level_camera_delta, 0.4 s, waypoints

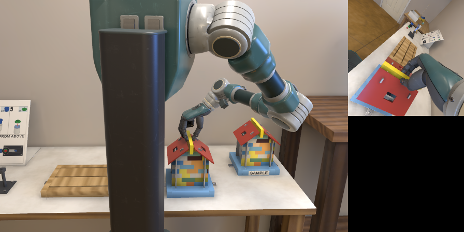R 65 464 1119, -11 99 -1, -99 -11 -8, 9, tips 15 33 124, 23 57 126, 6 57 126, -10 40 59, -22 41 53. Base. Camera 673, 0 32 95, 100 -1 0

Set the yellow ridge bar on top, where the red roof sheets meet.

R500496500500500500515t500490500i500510500m500510500r500500502l500500502 B500500500
